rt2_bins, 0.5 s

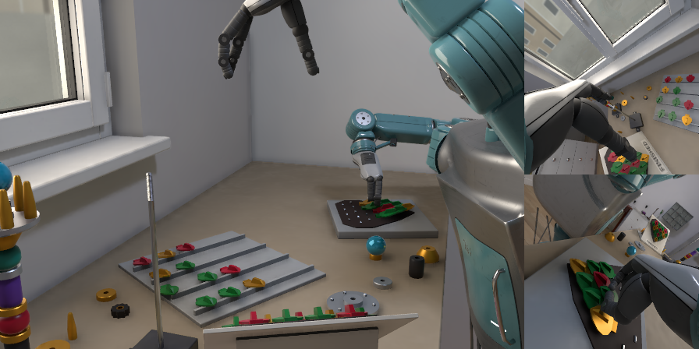R 261 -421 36, -9 7 -99, 15 99 5, 0, tips 18 35 106, 19 52 109, 7 45 63. L 561 87 416, 0 0 -100, -100 0 0, 96, tips 15 12 123, 21 -106 124, 4 -106 125. Base. Camera 618 846 464, -5 -96 -26, -100 6 -1

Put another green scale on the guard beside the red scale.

0 140 129 131 131 124 129 222 128 121 128 127 136 128 128 126 134 128 128 128 128 128 128 0 128 128 128 128 128 128 128 128 128 128 128 128
